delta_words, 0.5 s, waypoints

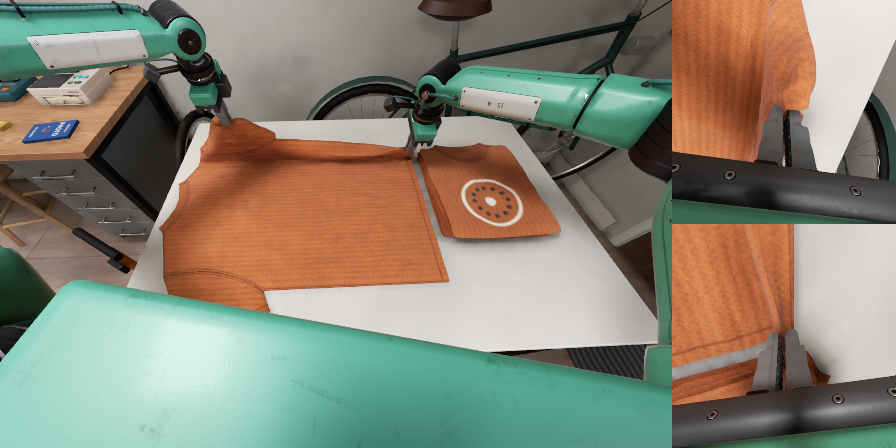R 217 465 581, -1 97 23, -4 -23 97, 4. L -287 372 577, -1 97 23, -6 -23 97, 4. Base. Head 10 56. Camera 526, 0 83 56, 100 0 0

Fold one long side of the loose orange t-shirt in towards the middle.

R right 1 up 2 near 20 tipaway 5 close 3 L right 3 up 2 near 53 tipaway 5 close 3 B500500500 E500500
